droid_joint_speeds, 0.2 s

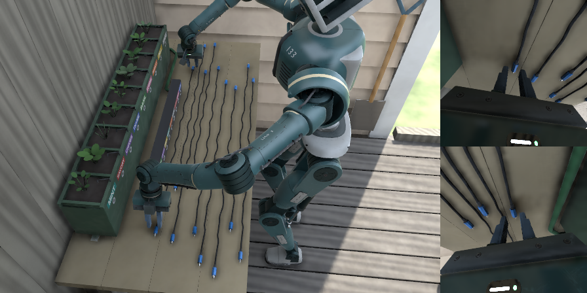R joints 90 43 -124 76 -97 67 -54, 519 -383 857, 0 -31 -95, 100 3 -1, 26. L joints 82 52 -109 73 -105 71 -60, 508 449 857, -1 31 -95, -100 -4 -1, 23. Torso joints 449. Base. Camera 214 1028 1961, 8 -64 -76, -99 -12 -1

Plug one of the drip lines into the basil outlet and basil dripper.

[-0.16, -0.10, 0.01, -0.17, 0.00, -0.09, 0.04, 0.76, -0.13, -0.03, -0.02, -0.06, -0.05, -0.15, -0.02, 0.79, 0.000, 0.000, 0.000, 0.00]
